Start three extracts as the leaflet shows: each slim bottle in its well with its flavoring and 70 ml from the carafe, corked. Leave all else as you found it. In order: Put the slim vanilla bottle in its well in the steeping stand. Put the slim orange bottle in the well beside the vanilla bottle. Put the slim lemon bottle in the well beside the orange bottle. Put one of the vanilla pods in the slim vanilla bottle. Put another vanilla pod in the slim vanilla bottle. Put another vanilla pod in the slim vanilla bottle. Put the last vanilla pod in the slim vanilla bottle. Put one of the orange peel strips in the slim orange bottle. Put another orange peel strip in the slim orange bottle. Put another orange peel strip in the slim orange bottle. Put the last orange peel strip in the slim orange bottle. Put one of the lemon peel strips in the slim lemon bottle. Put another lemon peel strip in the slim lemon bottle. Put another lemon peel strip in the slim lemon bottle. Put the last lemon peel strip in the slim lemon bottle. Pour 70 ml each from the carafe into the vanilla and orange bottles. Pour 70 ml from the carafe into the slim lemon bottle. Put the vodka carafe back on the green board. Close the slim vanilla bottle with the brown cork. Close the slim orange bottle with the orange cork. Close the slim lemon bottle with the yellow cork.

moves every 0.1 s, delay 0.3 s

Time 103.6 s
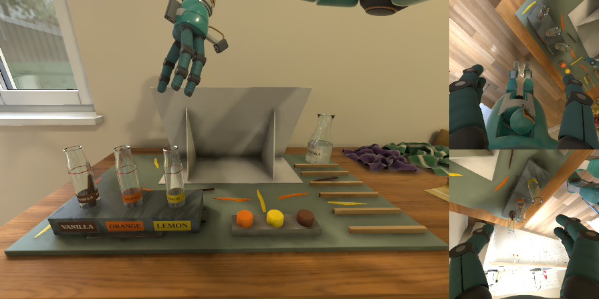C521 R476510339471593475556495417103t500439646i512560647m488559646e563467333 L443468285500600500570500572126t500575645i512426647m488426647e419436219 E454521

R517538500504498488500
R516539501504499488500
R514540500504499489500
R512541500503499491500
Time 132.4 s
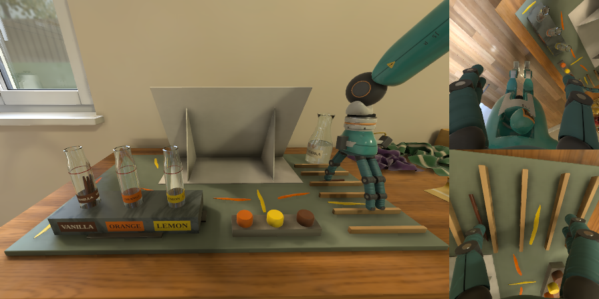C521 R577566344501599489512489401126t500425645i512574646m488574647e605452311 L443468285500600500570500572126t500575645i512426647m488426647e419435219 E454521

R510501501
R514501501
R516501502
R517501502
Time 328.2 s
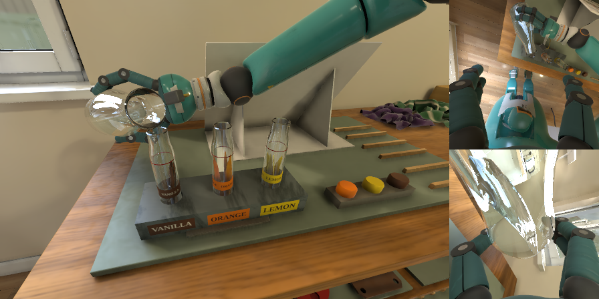C531 R452530324404515477480404520070t500453645i512539646m488541647e565481312 L468464299500600500589500546126t500575645i512426647m488426647e424431244 E473531

hold
hold
hold
hold
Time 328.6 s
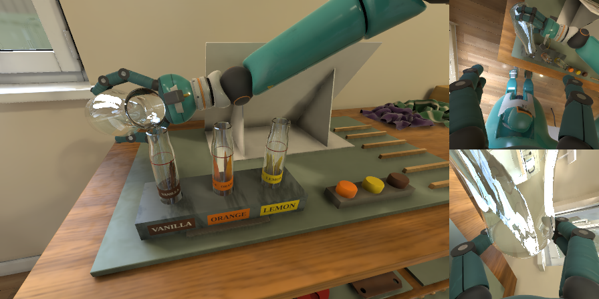C531 R452530324404515477480404520070t500453645i512539646m488541647e565481312 L468464299500600500589500546126t500575645i512426647m488426647e424431244 E473531

hold
R500496500501500502500
R500494500503500503500
R500494500503500503500
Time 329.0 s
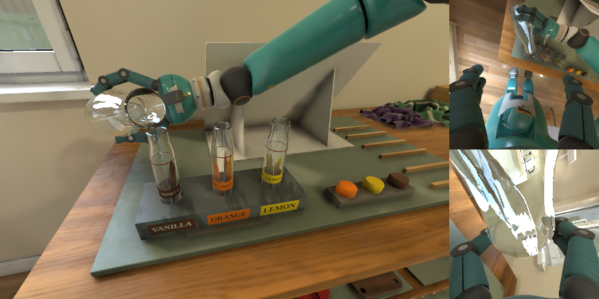C531 R452530324404515477480404520070t500453645i512539646m488541647e565481312 L468464299500600500589500546126t500575645i512426647m488426647e424431244 E473531

R500494500502500503500
R500495500502500502500
R500496500502500502500
hold
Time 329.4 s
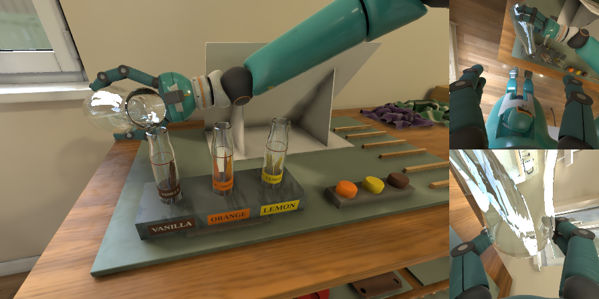C531 R452528324403511477485403517070t500453645i512539646m488541647e566482312 L468464299500600500589500546126t500575645i512426647m488426647e424431244 E473531

hold
hold
hold
R500498499
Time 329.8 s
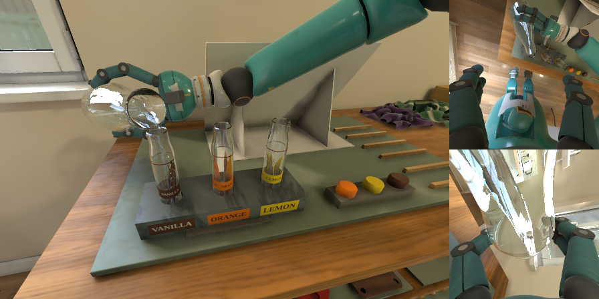C531 R452528324403510478487402515070t500453645i512539646m488541647e567483312 L468464299500600500589500546126t500575645i512426647m488426647e424431244 E473531

R500498500500500500500
hold
hold
R501499499500500500500
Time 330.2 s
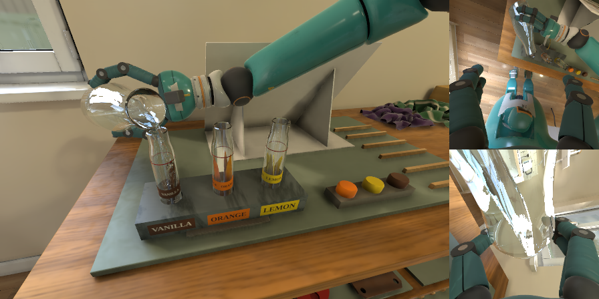C531 R452527324403510478487402515070t500453645i512539646m488541647e567483312 L468464299500600500589500546126t500575645i512426647m488426647e424431244 E473531

R501498499
R500498500
hold
R500498500501500500500
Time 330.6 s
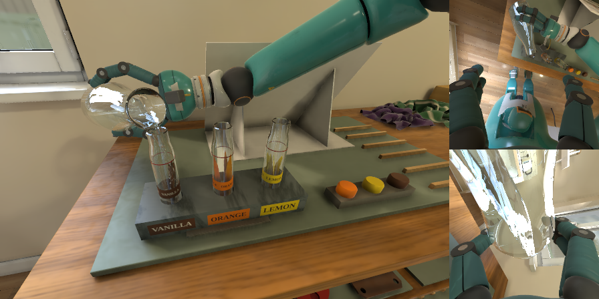C531 R452527324403509478487402514070t500453645i512539646m488541647e567483312 L468464299500600500589500546126t500575645i512426647m488426647e424431244 E473531

hold
hold
R500499499
R500499499500500501500
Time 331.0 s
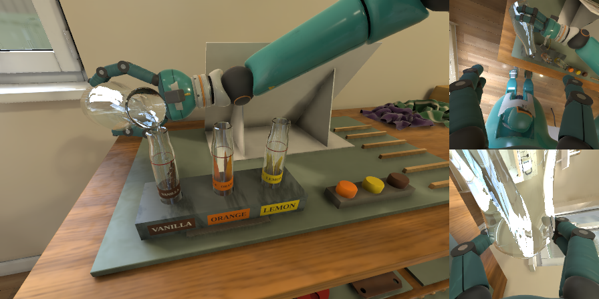C531 R452527325403509478488402513070t500453645i512539646m488541647e567483312 L468464299500600500589500546126t500575645i512426647m488426647e424431244 E473531

hold
R500498500
hold
hold
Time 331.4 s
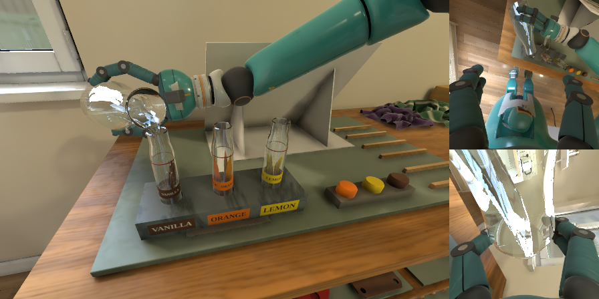C531 R452527324403508478489402513070t500453645i512539646m488541647e567484312 L468464299500600500589500546126t500575645i512426647m488426647e424431244 E473531

hold
hold
R500498500501500500500
hold
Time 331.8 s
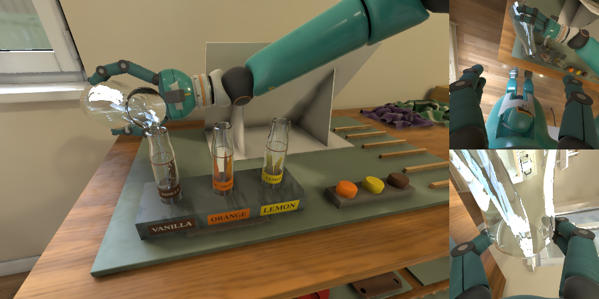C531 R452526324403508478489402513070t500453645i512539646m488541647e567483312 L468464299500600500589500546126t500575645i512426647m488426647e424431244 E473531

hold
hold
hold
R500499499500499501500
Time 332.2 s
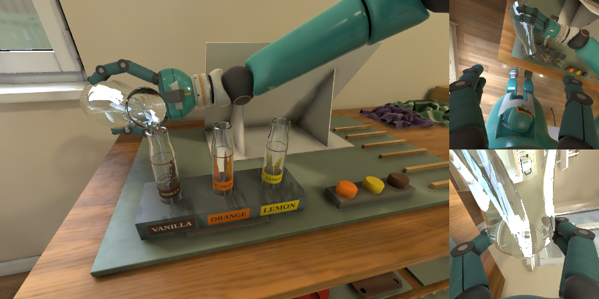C531 R452526324403508478489401512070t500453645i512539646m488541647e567483312 L468464299500600500589500546126t500575645i512426647m488426647e424431244 E473531

R500498499
R500499500500500500500
hold
hold
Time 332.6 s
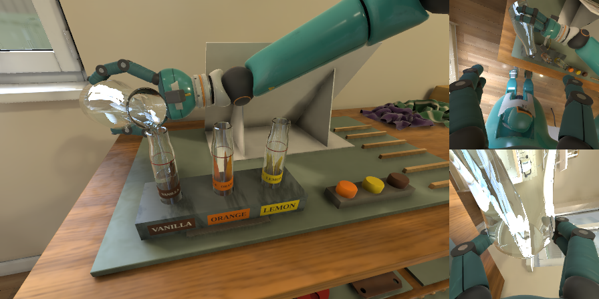C531 R452526324403507477490401512070t500453645i512539646m488541647e567484312 L468464299500600500589500546126t500575645i512426647m488426647e424431244 E473531

hold
hold
hold
hold
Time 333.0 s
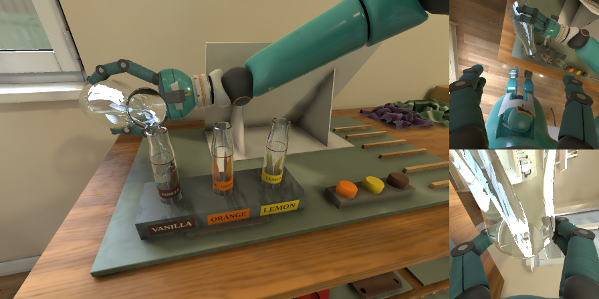C531 R452526324403507477490401512070t500453645i512539646m488541647e567484312 L468464299500600500589500546126t500575645i512426647m488426647e424431244 E473531

hold
hold
hold
hold
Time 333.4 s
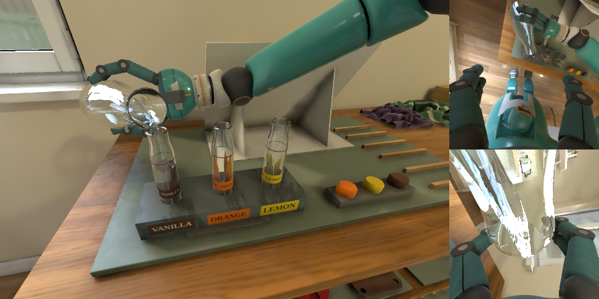C531 R452526324403507478490401512070t500453645i512539646m488541647e567484312 L468464299500600500589500546126t500575645i512426647m488426647e424431244 E473531

hold
hold
hold
hold
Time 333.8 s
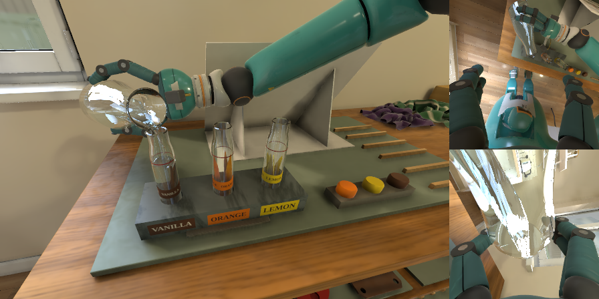C531 R452526324403507478490401512070t500453645i512539646m488541647e567484312 L468464299500600500589500546126t500575645i512426647m488426647e424431244 E473531

R500503500497500497500
R500508500494500493500
R500510499493500491500
R501509499493500491500
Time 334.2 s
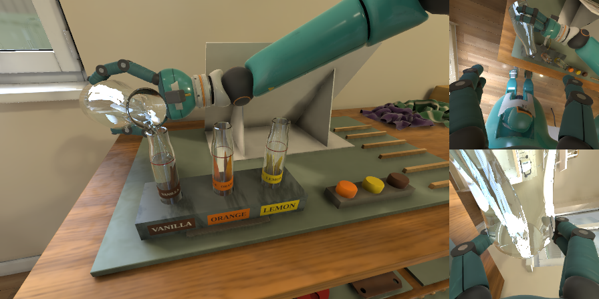C531 R452527324403509477488402514070t500453645i512539646m488541647e567483312 L468464299500600500589500546126t500575645i512426647m488426647e424431244 E473531

R501506499494500492500
R501504500495500494500
R501501499497500496500
hold
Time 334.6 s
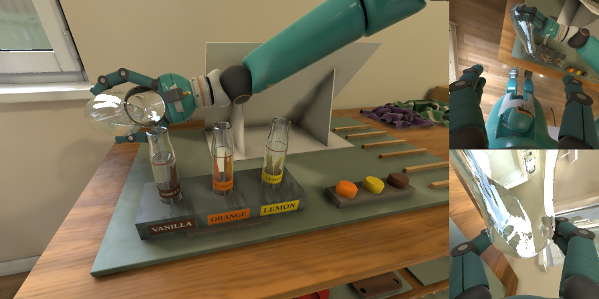C531 R452531324405518476476406524070t500453645i512539646m488541647e565479313 L468464299500600500589500546126t500575645i512426647m488426647e424431244 E473531

hold
hold
hold
hold
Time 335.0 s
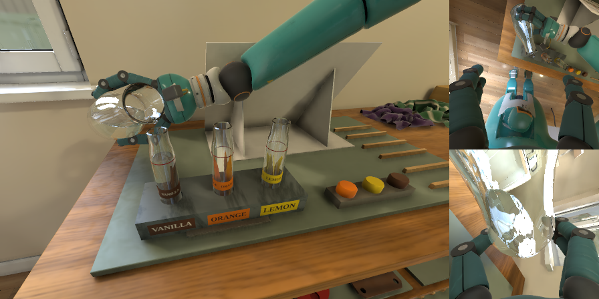C531 R452532324405521476473407526070t500453645i512539646m488541647e564478313 L468464299500600500589500546126t500575645i512426647m488426647e424431244 E473531

hold
hold
hold
hold
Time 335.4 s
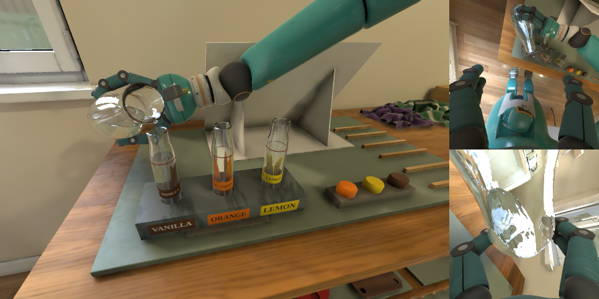C531 R452532324405521476473407526070t500453645i512539646m488541647e564478313 L468464299500600500589500546126t500575645i512426647m488426647e424431244 E473531

hold
R502496500
R506492500
R515490502500501501500
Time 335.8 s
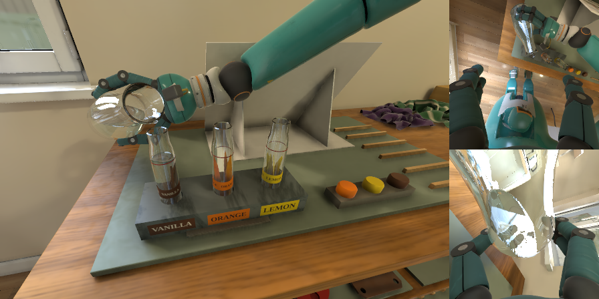C531 R452532324405521476473407526070t500453645i512539646m488541647e564478313 L468464299500600500589500546126t500575645i512426647m488426647e424431244 E473531

R523491505501502501500
R532495508501502500500
R537498509501502500500
R536502509501502500500
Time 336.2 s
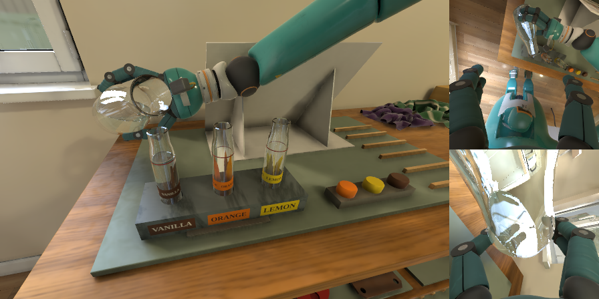C531 R458529325405520478474407526070t500453645i512539646m488541647e571475313 L468464299500600500589500546126t500575645i512426647m488426647e424431244 E473531

R530503508501501500500
R521503506501501500500
R513501504
R506500501
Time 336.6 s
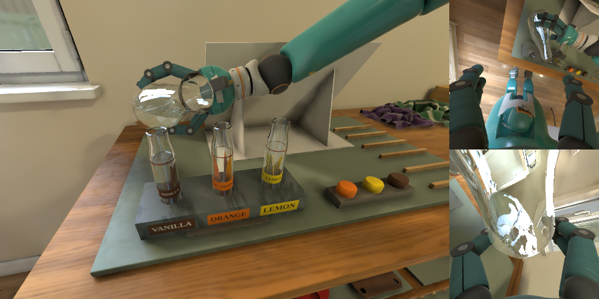C531 R473529329404520480475406525070t500453645i512539646m488541647e582473311 L468464299500600500589500546126t500575645i512426647m488426647e424431244 E473531

hold
hold
hold
hold
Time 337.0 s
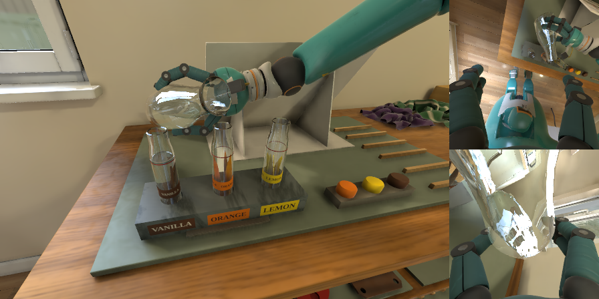C531 R477530330404520481475406525070t500453645i512539646m488541647e584473310 L468464299500600500589500546126t500575645i512426647m488426647e424431244 E473531

hold
hold
hold
hold
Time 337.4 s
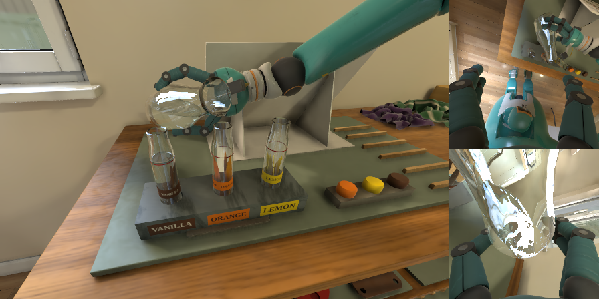C531 R477530330404520481475406525070t500453645i512539646m488541647e584473310 L468464299500600500589500546126t500575645i512426647m488426647e424431244 E473531

hold
hold
hold
hold
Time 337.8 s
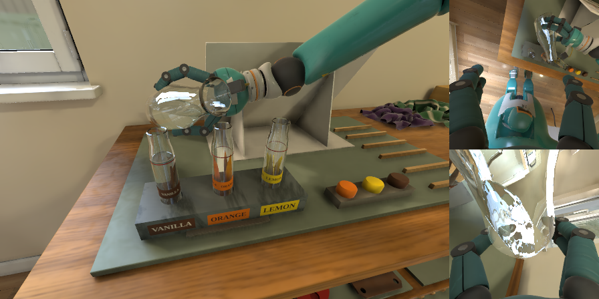C531 R477530330404520481475406525070t500453645i512539646m488541647e584473310 L468464299500600500589500546126t500575645i512426647m488426647e424431244 E473531

hold
hold
hold
hold
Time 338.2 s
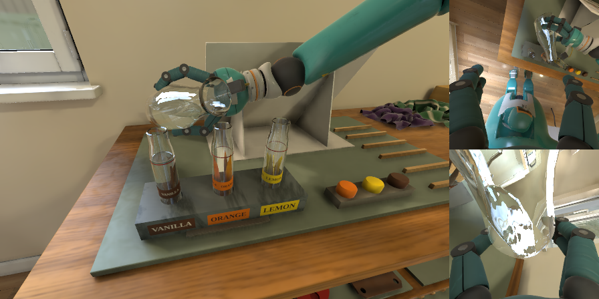C531 R477530330404520481475406525070t500453645i512539646m488541647e584473310 L468464299500600500589500546126t500575645i512426647m488426647e424431244 E473531

hold
hold
hold
hold
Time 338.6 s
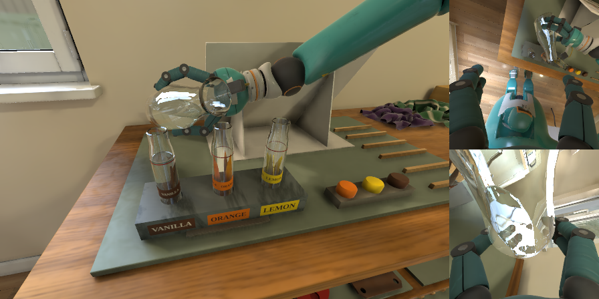C531 R477530330404520481475406525070t500453645i512539646m488541647e584473310 L468464299500600500589500546126t500575645i512426647m488426647e424431244 E473531

R498499501502500502500
R496499502504500503500
R497498502504500504500
R499496501504500504500
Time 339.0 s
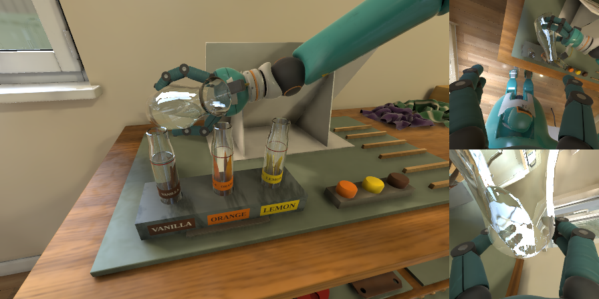C531 R476530330404519482477406523070t500453645i512539646m488541647e584474310 L468464299500600500589500546126t500575645i512426647m488426647e424431244 E473531

R500496499503500503500
R500496499502500503500
R500497499502500502500
R501498500501500501500
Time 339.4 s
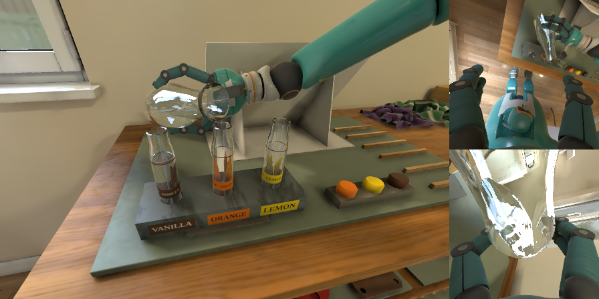C531 R476529331403515483482403518070t500453645i512539646m488541647e585476310 L468464299500600500589500546126t500575645i512426647m488426647e424431244 E473531

hold
R500499500500500500500
hold
hold
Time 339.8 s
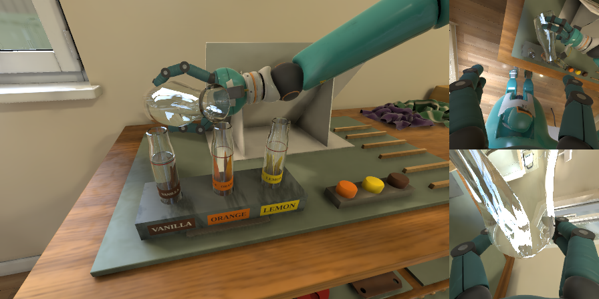C531 R476528331402513483484403516070t500453645i512539646m488541647e585477310 L468464299500600500589500546126t500575645i512426647m488426647e424431244 E473531

hold
hold
hold
hold
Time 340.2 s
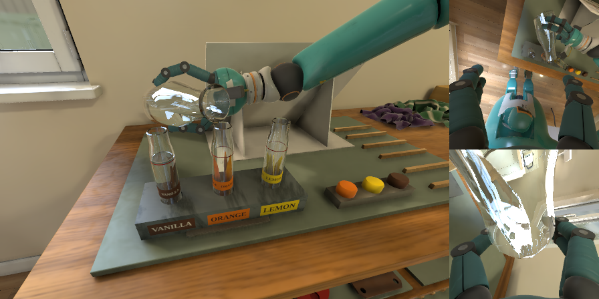C531 R476528331402513483484403516070t500453645i512539646m488541647e585477310 L468464299500600500589500546126t500575645i512426647m488426647e424431244 E473531

hold
hold
R500497499502500502500
R500494499503500503500
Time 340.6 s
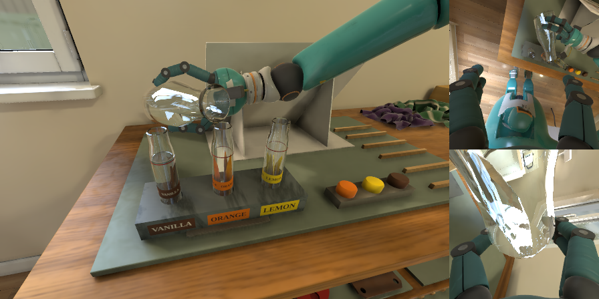C531 R476528331402513483484403516070t500453645i512539646m488541647e585477310 L468464299500600500589500546126t500575645i512426647m488426647e424431244 E473531

R501494500503500503500
R501494500503500502500e500498500
R501496500502500502500e500498500
R500496500
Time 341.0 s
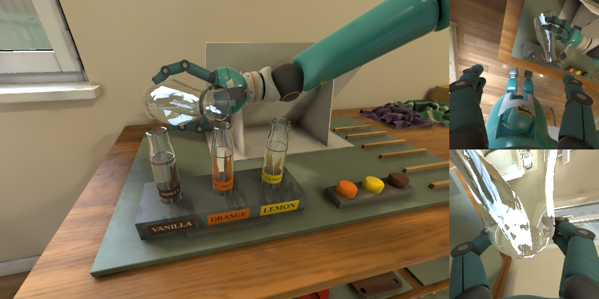C531 R476526330402510483488401512070t500453645i512539646m488541647e586478309 L468464299500600500589500546126t500575645i512426647m488426647e424431244 E473531

R500499500501500501500
hold
hold
hold
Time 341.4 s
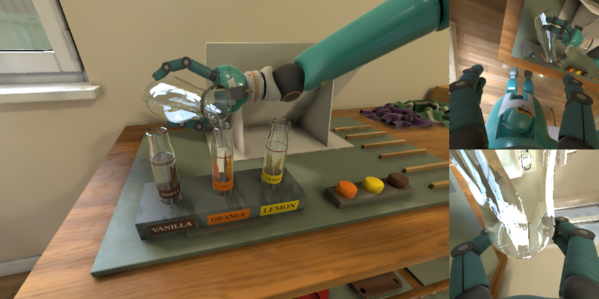C531 R476525331402508483490401509070t500453645i512539646m488541647e586478309 L468464299500600500589500546126t500575645i512426647m488426647e424431244 E473531

hold
R500498500
hold
hold
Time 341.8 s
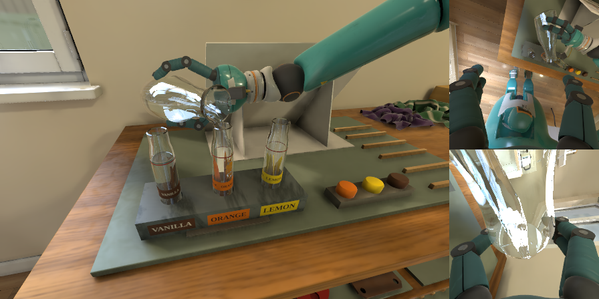C531 R476525331402508483491401509070t500453645i512539646m488541647e586478309 L468464299500600500589500546126t500575645i512426647m488426647e424431244 E473531

R500499500500500500500
hold
hold
R500498499501500500500
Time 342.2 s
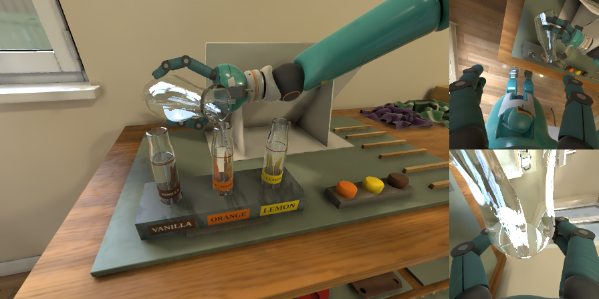C531 R476525331402508483491401509070t500453645i512539646m488541647e586478309 L468464299500600500589500546126t500575645i512426647m488426647e424431244 E473531

hold
hold
hold
R501499500500500501500
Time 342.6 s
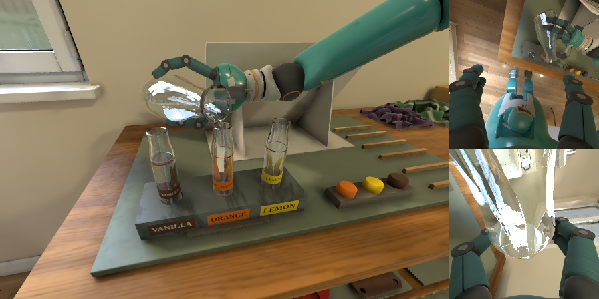C531 R476525330402508483491401508070t500453645i512539646m488541647e586478309 L468464299500600500589500546126t500575645i512426647m488426647e424431244 E473531

hold
R500498500
hold
hold
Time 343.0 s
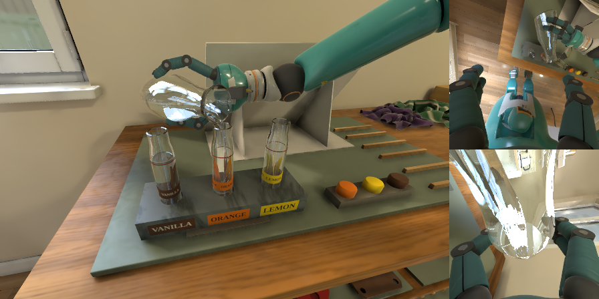C531 R476525330402507484492401508070t500453645i512539646m488541647e587479309 L468464299500600500589500546126t500575645i512426647m488426647e424431244 E473531

hold
hold
R500498500501500500500
hold
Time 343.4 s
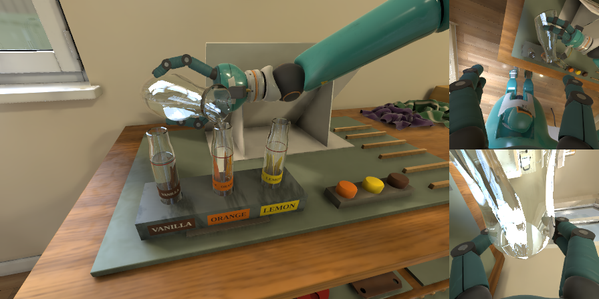C531 R476524330402507483492401508070t500453645i512539646m488541647e587478309 L468464299500600500589500546126t500575645i512426647m488426647e424431244 E473531

hold
hold
hold
R500499500500500501500
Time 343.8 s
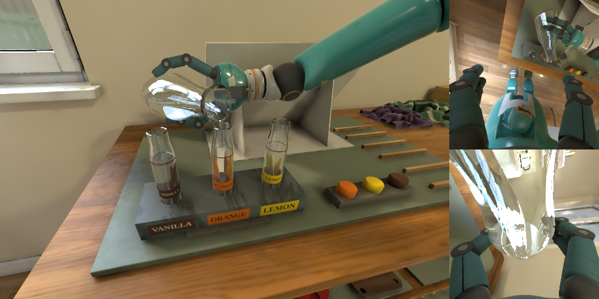C531 R476524331402507483492401507070t500453645i512539646m488541647e587478309 L468464299500600500589500546126t500575645i512426647m488426647e424431244 E473531

hold
hold
R500498499
R500498499
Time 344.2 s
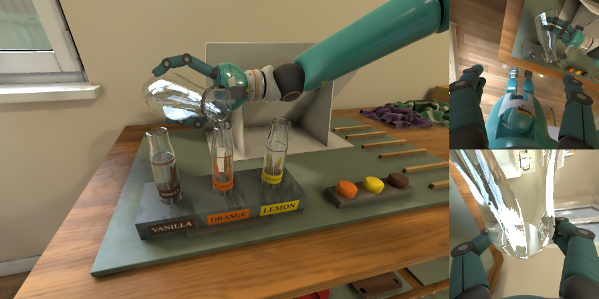C531 R476524331402506484493400507070t500453645i512539646m488541647e587479309 L468464299500600500589500546126t500575645i512426647m488426647e424431244 E473531

R500498500
hold
R500499500501500500500
hold
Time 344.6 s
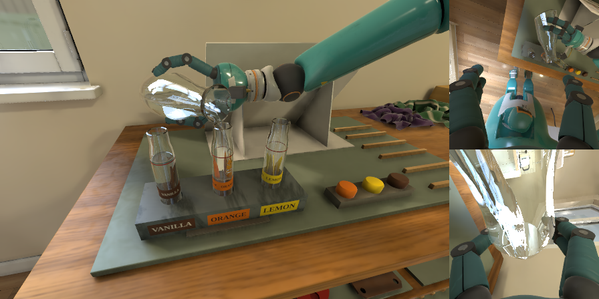C531 R476524330402505483493400507070t500453645i512539646m488541647e587479309 L468464299500600500589500546126t500575645i512426647m488426647e424431244 E473531

hold
hold
hold
hold
